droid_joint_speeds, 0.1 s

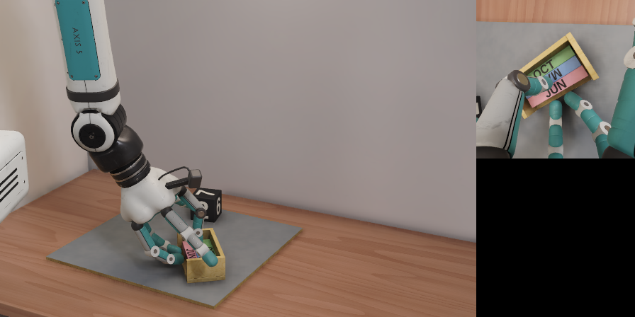R joints 15 50 119 76 -25 158, 497 -229 42, 15 -48 -87, -26 83 -50, 24, tips 0 -20 146, 113 -37 129, 12 16 147, -12 16 147, -112 -36 130. Torso joints 764. Base. Camera -652 -427 618, 94 9 -34, 10 -100 1

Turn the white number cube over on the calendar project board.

[0.11, -0.36, 0.17, -0.37, 0.38, -0.29, 0.76, 0.000, -0.033, 0.000, 0.000, 0.000, 0.000, 0.022, 0.032, 0.000, -0.021, 0.031, 0.000, 0.000, 0.000, 0.000, 0.000, 0.000, 0.000, 0.00]
